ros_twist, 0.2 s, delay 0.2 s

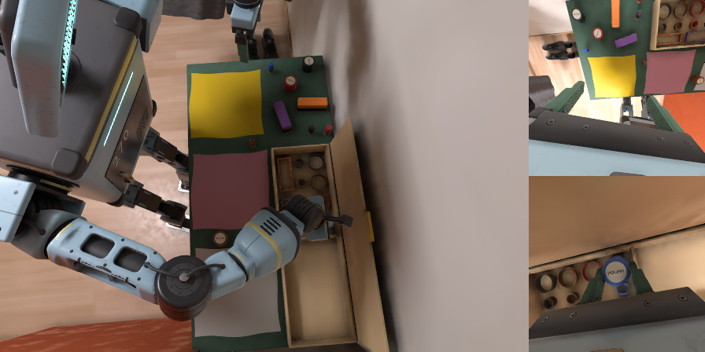R 636 -75 97, 41 12 -91, 29 -96 0, 43. L 334 275 370, 0 0 -100, 0 -100 0, 110. Base. Camera 491 -236 1039, -6 26 -96, 97 23 0

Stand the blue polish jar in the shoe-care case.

right_twist: {linear: {x: 0.001, y: 0.001, z: -0.010}, angular: {x: 0.00, y: 0.00, z: 0.00}}
right_gripper: {position: 0.031}
left_twist: {linear: {x: 0.000, y: 0.000, z: 0.000}, angular: {x: 0.00, y: 0.00, z: 0.00}}
left_gripper: {position: 0.110}
cmd_vel: {linear: {x: 0.000, y: 0.000}, angular: {z: 0.00}}
